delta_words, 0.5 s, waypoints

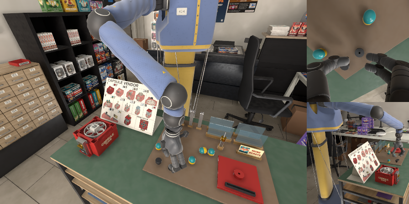R 66 592 396, 0 100 -1, 41 -1 -91, 40, tips 0 -33 159, 15 30 160, -15 30 160. Base. Camera 650, -1 55 84, 100 2 0

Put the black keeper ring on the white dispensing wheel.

R right 5 down 17 near 2 tipaway 0 close 1t500502500i500501500m500501500 B500500500
